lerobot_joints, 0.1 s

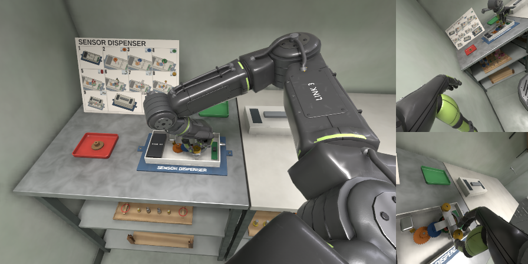R joints 101 44 -114 114 79 -106 162, 412 -276 882, 1 1 -100, -6 -100 -1, 26, tips 15 27 124, 24 69 125, 6 68 125, -10 41 61, -22 40 56. L joints -18 68 70 122 106 -106 -8, 268 415 1075, 0 0 -100, -85 53 0, 96, tips 15 12 123, 21 -106 124, 4 -106 125, -13 -107 122, -28 -104 102. Torso joints 375. Base. Head -36 45. Camera 87 -46 1346, 57 -41 -71, -59 -81 0
{"right_j1.pos": 100.7, "right_j2.pos": 43.7, "right_j3.pos": -114.0, "right_j4.pos": 113.7, "right_j5.pos": 79.1, "right_j6.pos": -106.4, "right_j7.pos": 162.2, "right_grip.pos": 27, "right_thumb_x.pos": 14.7, "right_thumb_y.pos": 27.4, "right_thumb_z.pos": 124.1, "right_index_x.pos": 23.6, "right_index_y.pos": 68.6, "right_index_z.pos": 125.4, "right_middle_x.pos": 6.5, "right_middle_y.pos": 68.2, "right_middle_z.pos": 125.1, "right_ring_x.pos": -10.0, "right_ring_y.pos": 41.1, "right_ring_z.pos": 60.9, "right_little_x.pos": -22.0, "right_little_y.pos": 40.1, "right_little_z.pos": 55.5, "left_j1.pos": -18.5, "left_j2.pos": 68.4, "left_j3.pos": 70.1, "left_j4.pos": 122.1, "left_j5.pos": 106.0, "left_j6.pos": -106.4, "left_j7.pos": -7.7, "left_grip.pos": 100, "left_thumb_x.pos": 15.0, "left_thumb_y.pos": 12.0, "left_thumb_z.pos": 123.1, "left_index_x.pos": 21.1, "left_index_y.pos": -105.7, "left_index_z.pos": 124.2, "left_middle_x.pos": 4.0, "left_middle_y.pos": -106.2, "left_middle_z.pos": 125.3, "left_ring_x.pos": -12.5, "left_ring_y.pos": -106.9, "left_ring_z.pos": 121.5, "left_little_x.pos": -28.1, "left_little_y.pos": -104.4, "left_little_z.pos": 102.2, "t1.pos": 374.5, "forward.pos": 0.0, "left.pos": 0.0, "turn_left.pos": 0.0, "pan.pos": -36.0, "tilt.pos": 45.1}

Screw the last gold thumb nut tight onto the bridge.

{"right_j1.pos": 103.4, "right_j2.pos": 43.3, "right_j3.pos": -115.5, "right_j4.pos": 113.9, "right_j5.pos": 81.1, "right_j6.pos": -105.9, "right_j7.pos": 161.9, "right_grip.pos": 37, "right_thumb_x.pos": 15.6, "right_thumb_y.pos": 21.1, "right_thumb_z.pos": 124.3, "right_index_x.pos": 23.5, "right_index_y.pos": 71.2, "right_index_z.pos": 125.8, "right_middle_x.pos": 6.5, "right_middle_y.pos": 71.3, "right_middle_z.pos": 125.2, "right_ring_x.pos": -10.1, "right_ring_y.pos": 40.4, "right_ring_z.pos": 62.2, "right_little_x.pos": -21.8, "right_little_y.pos": 39.5, "right_little_z.pos": 56.9, "left_j1.pos": -18.4, "left_j2.pos": 68.7, "left_j3.pos": 70.2, "left_j4.pos": 121.9, "left_j5.pos": 106.2, "left_j6.pos": -106.5, "left_j7.pos": -7.5, "left_grip.pos": 100, "left_thumb_x.pos": 15.0, "left_thumb_y.pos": 12.0, "left_thumb_z.pos": 123.1, "left_index_x.pos": 21.1, "left_index_y.pos": -105.6, "left_index_z.pos": 124.2, "left_middle_x.pos": 4.0, "left_middle_y.pos": -106.2, "left_middle_z.pos": 125.3, "left_ring_x.pos": -12.6, "left_ring_y.pos": -106.9, "left_ring_z.pos": 121.5, "left_little_x.pos": -28.2, "left_little_y.pos": -104.4, "left_little_z.pos": 102.2, "t1.pos": 372.1, "forward.pos": 0.0, "left.pos": -0.1, "turn_left.pos": 0.0, "pan.pos": -35.8, "tilt.pos": 45.1}
